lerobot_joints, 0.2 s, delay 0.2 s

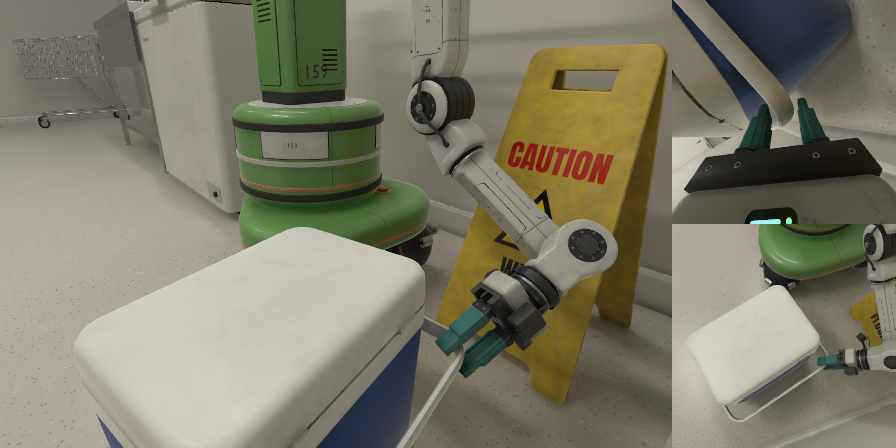R joints 16 -3 -17 59 -53 -85 50, 571 -202 219, -26 -79 -56, 36 46 -81, 38. Torso joints 91. Camera 789 -575 591, -73 56 -40, 62 79 -2
{"j1.pos": 15.8, "j2.pos": -3.1, "j3.pos": -16.6, "j4.pos": 58.6, "j5.pos": -52.8, "j6.pos": -84.9, "j7.pos": 50.4, "grip.pos": 40, "t1.pos": 91.3}

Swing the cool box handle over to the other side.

{"j1.pos": 16.2, "j2.pos": -3.6, "j3.pos": -16.1, "j4.pos": 60.2, "j5.pos": -53.0, "j6.pos": -84.9, "j7.pos": 49.8, "grip.pos": 40, "t1.pos": 91.4}
